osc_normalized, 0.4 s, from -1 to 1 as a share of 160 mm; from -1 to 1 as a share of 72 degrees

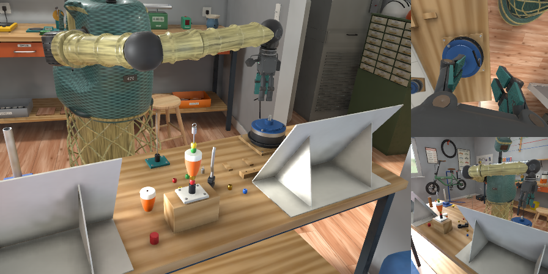R 607 362 186, 0 0 -100, -86 52 0, 67. Camera 1502 -578 613, -72 54 -44, 58 81 5

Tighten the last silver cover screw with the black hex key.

[0.001, 0.003, -0.033, 0.001, 0.002, 0.000, 0.93]
